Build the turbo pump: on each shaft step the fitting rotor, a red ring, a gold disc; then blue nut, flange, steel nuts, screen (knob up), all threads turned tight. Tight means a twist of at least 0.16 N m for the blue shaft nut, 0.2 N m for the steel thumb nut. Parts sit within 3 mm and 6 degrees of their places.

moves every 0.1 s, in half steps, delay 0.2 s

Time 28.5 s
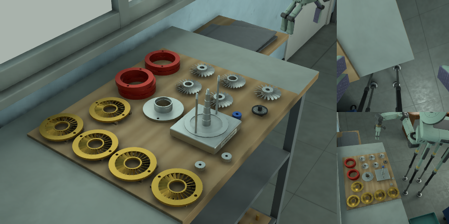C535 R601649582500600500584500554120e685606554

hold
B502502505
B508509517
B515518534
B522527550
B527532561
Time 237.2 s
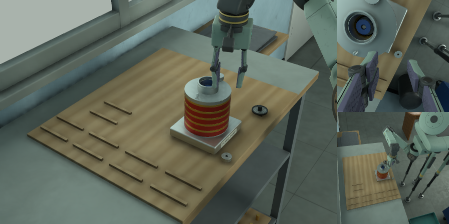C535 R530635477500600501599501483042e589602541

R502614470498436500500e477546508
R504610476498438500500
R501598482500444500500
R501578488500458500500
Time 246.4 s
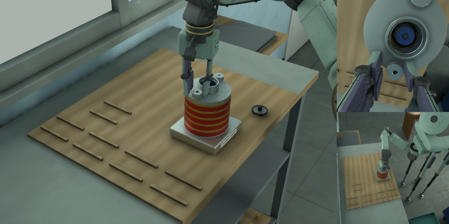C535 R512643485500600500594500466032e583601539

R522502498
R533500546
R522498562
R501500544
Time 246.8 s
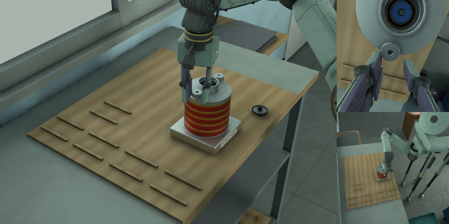C535 R512643480499600500594501466032e579599537

R480500503
R469500456
R478500440
R499500454
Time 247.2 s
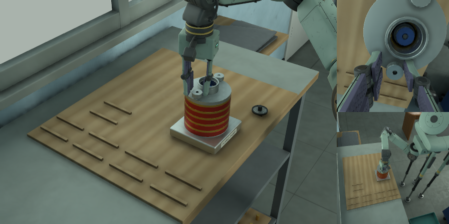C535 R512643485500600500594499466031e583601539

R524500498
R533498546
R522500562
R501500542
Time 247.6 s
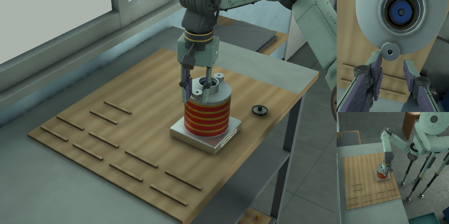C535 R512643480499600500594501466032e579599537

R480500503
R469502458
R480502441
R501500456
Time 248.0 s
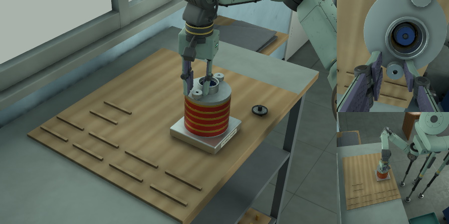C535 R512643485501600500594499466032e583602539

R522500498
R533498546
R522500562
R501500542
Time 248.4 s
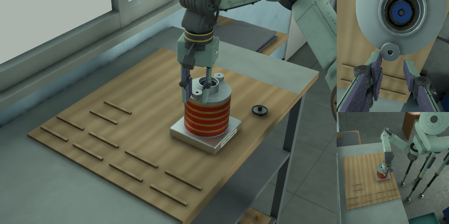C535 R512643480499600500594501466032e579599537

R480500501
R469502456
R480500441
R499500456
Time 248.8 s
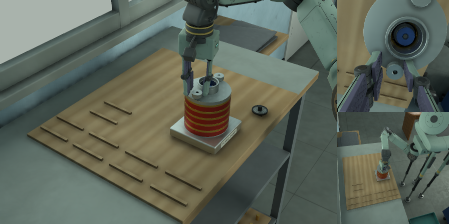C535 R512643485500600500594500466031e583602539

R522502499
R533500544
R522500562
R503500544
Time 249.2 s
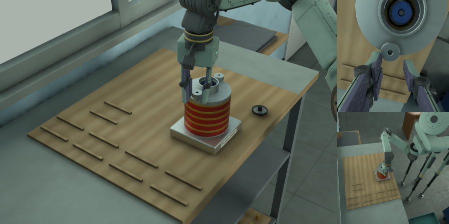C535 R512644480499600500594501466032e579600537

R480500503
R469500456e455480477
R472500444
R478500464
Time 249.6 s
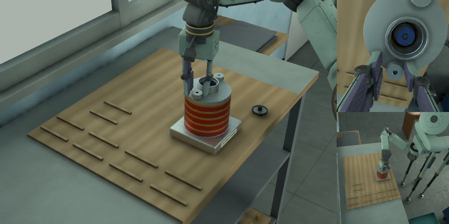C535 R512644485500600500594500466032e583602540

hold
hold
hold
R513500493
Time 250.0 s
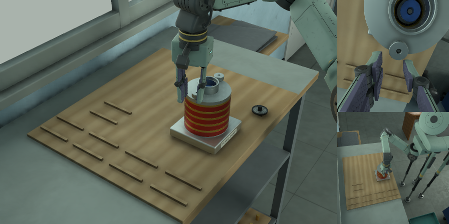C535 R509644479500600500594500465030e577599536

R526500494
R532500524
R528500556
R511500551
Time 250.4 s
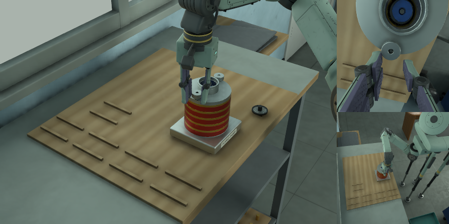C535 R512644479499600500594501466032e578599537

R487500521
R472500476
R473500448
R489500451
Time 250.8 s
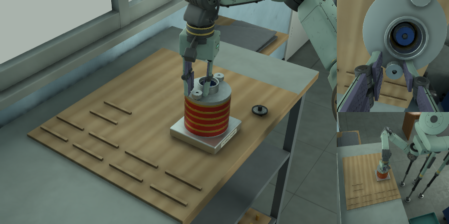C535 R512644486500600500594500466032e584602539

R514500477
R533500522
R530500556
R511500551
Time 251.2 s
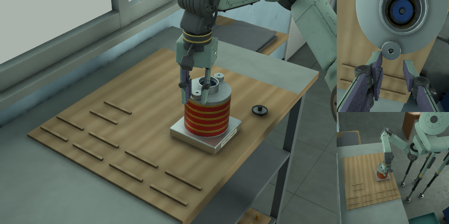C535 R511644478499600500594501466032e578599537

R485500519
R469500478
R473500450
R491500451
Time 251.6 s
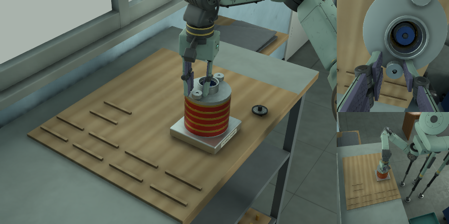C535 R512644486500600500594500466032e583602539

R514500473
R533500522
R530498558
R511500551
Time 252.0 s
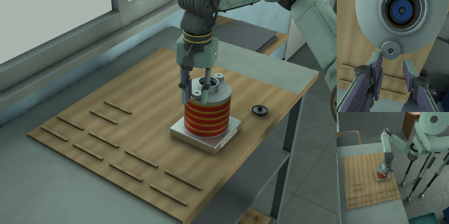C535 R512644478499600500594501466032e578599537

R485500519
R469500478
R473500450
R491500449
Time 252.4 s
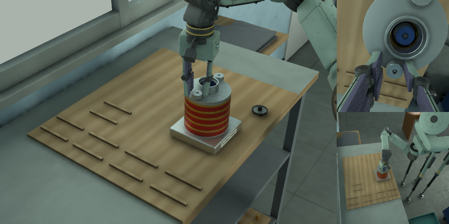C535 R512644486500600500594500466032e583602540

R514500473
R533500522
R530498558
R512500557
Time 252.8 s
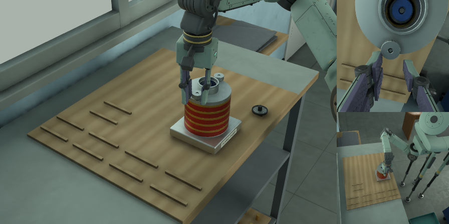C535 R512644478499600500594501466032e578600537

R486500523
R469500478
R471500448
R489500451
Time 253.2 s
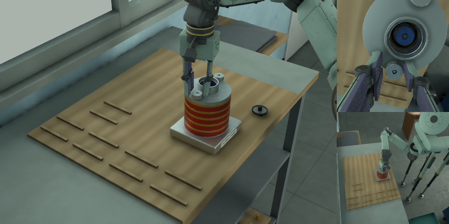C535 R512644486500600500594500466032e583602540

R512500473500498502500
R521500513500486500500
R511498543498468500500
R507500541500448498500
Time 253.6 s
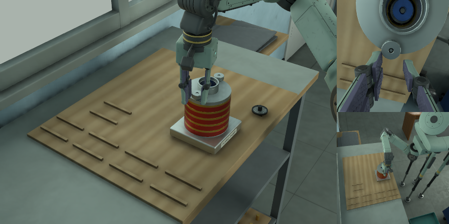C535 R512644478500600500594500467031e578600537

R503500520500436500500
R500500502500454500500
R500502500500482500500
hold
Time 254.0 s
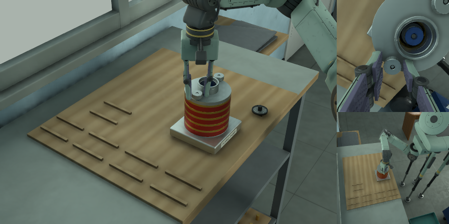C535 R513644484500600500600500503030e580607540

hold
R500500498500500500483
hold
hold
hold
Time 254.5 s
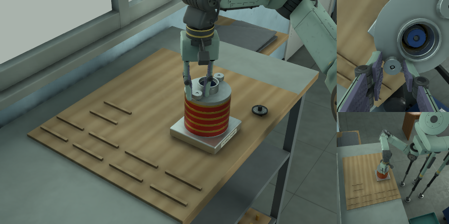C535 R513644484500600500600500507030e579608541

hold
hold
hold
hold
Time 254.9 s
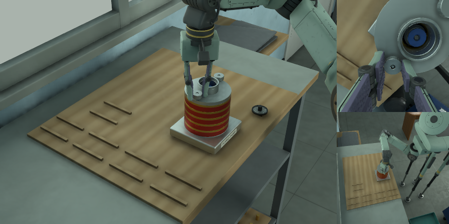C535 R513644484500600500600500507024e579608541

R500500500500502498500
R500500500500516498500
R500500500500530500500
R500500500500538500500
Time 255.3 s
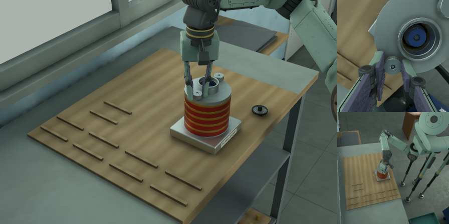C535 R513644484500600500600500506023e579608541

R500500500500540500500
R500500500500532500500
R500500500500520500500
R500500500500514500500
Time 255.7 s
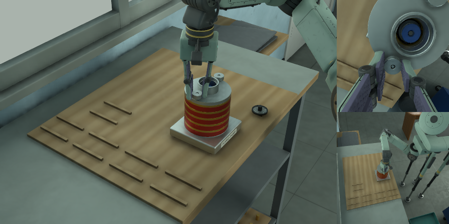C535 R513644484500600500599500483023e581605540

R500500500500514500500
R500500500500516500500
R500500500500514500500
R500500500500514500500
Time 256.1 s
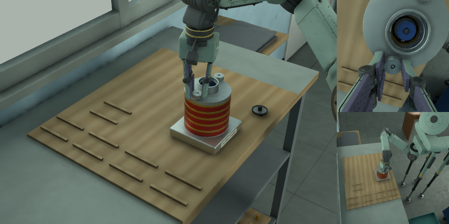C535 R513644484500600500596500472023e581603539

R500500500500514500500
R500500500500514500500
R500500500500514500500
R500500500500516500500
